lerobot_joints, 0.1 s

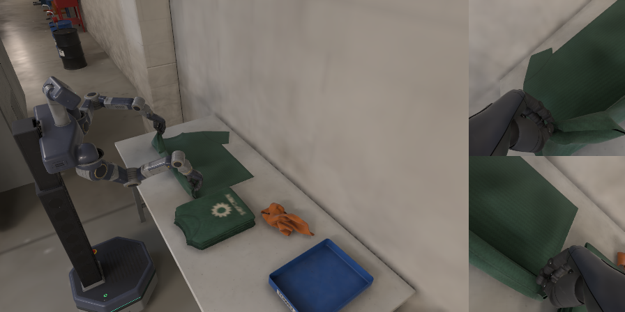R joints -32 46 56 91 -27 -93 -30, 533 -229 72, -21 0 -98, 98 0 -21, 0, tips 17 52 119, 26 52 124, 4 57 125, -12 50 122, -27 52 109. L joints 58 90 -87 99 70 -69 44, 532 250 173, -10 0 -99, -99 1 10, 0, tips 17 -49 120, 22 -60 126, 4 -53 124, -12 -51 122, -28 -53 109. Torso joints 557. Base. Camera 60 -1471 1231, 41 70 -59, 86 -52 -1
{"right_j1.pos": -31.7, "right_j2.pos": 46.0, "right_j3.pos": 55.9, "right_j4.pos": 91.1, "right_j5.pos": -27.1, "right_j6.pos": -93.5, "right_j7.pos": -30.5, "right_grip.pos": 0, "right_thumb_x.pos": 16.7, "right_thumb_y.pos": 52.3, "right_thumb_z.pos": 119.1, "right_index_x.pos": 25.7, "right_index_y.pos": 51.9, "right_index_z.pos": 124.2, "right_middle_x.pos": 4.2, "right_middle_y.pos": 56.9, "right_middle_z.pos": 125.5, "right_ring_x.pos": -12.2, "right_ring_y.pos": 50.4, "right_ring_z.pos": 121.8, "right_little_x.pos": -27.3, "right_little_y.pos": 52.1, "right_little_z.pos": 109.4, "left_j1.pos": 57.9, "left_j2.pos": 90.4, "left_j3.pos": -87.2, "left_j4.pos": 98.5, "left_j5.pos": 69.6, "left_j6.pos": -69.3, "left_j7.pos": 43.7, "left_grip.pos": 0, "left_thumb_x.pos": 16.6, "left_thumb_y.pos": -49.4, "left_thumb_z.pos": 120.2, "left_index_x.pos": 22.0, "left_index_y.pos": -60.4, "left_index_z.pos": 126.2, "left_middle_x.pos": 3.7, "left_middle_y.pos": -53.0, "left_middle_z.pos": 123.7, "left_ring_x.pos": -12.2, "left_ring_y.pos": -50.9, "left_ring_z.pos": 121.6, "left_little_x.pos": -27.6, "left_little_y.pos": -53.3, "left_little_z.pos": 109.4, "t1.pos": 556.8, "forward.pos": 0.0, "left.pos": 0.0, "turn_left.pos": 0.0}

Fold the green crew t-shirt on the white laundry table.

{"right_j1.pos": -31.5, "right_j2.pos": 46.3, "right_j3.pos": 55.7, "right_j4.pos": 90.7, "right_j5.pos": -27.4, "right_j6.pos": -93.5, "right_j7.pos": -30.4, "right_grip.pos": 0, "right_thumb_x.pos": 19.2, "right_thumb_y.pos": 70.4, "right_thumb_z.pos": 108.5, "right_index_x.pos": 20.0, "right_index_y.pos": 39.1, "right_index_z.pos": 116.9, "right_middle_x.pos": 4.9, "right_middle_y.pos": 45.7, "right_middle_z.pos": 120.3, "right_ring_x.pos": -12.2, "right_ring_y.pos": 50.9, "right_ring_z.pos": 121.8, "right_little_x.pos": -27.2, "right_little_y.pos": 52.0, "right_little_z.pos": 109.4, "left_j1.pos": 57.5, "left_j2.pos": 90.5, "left_j3.pos": -87.0, "left_j4.pos": 97.8, "left_j5.pos": 69.9, "left_j6.pos": -69.4, "left_j7.pos": 43.2, "left_grip.pos": 0, "left_thumb_x.pos": 19.5, "left_thumb_y.pos": -70.1, "left_thumb_z.pos": 108.5, "left_index_x.pos": 19.7, "left_index_y.pos": -38.6, "left_index_z.pos": 117.0, "left_middle_x.pos": 4.6, "left_middle_y.pos": -47.7, "left_middle_z.pos": 121.4, "left_ring_x.pos": -12.2, "left_ring_y.pos": -51.5, "left_ring_z.pos": 121.6, "left_little_x.pos": -27.5, "left_little_y.pos": -53.3, "left_little_z.pos": 109.4, "t1.pos": 556.8, "forward.pos": -0.3, "left.pos": -0.2, "turn_left.pos": 0.0}
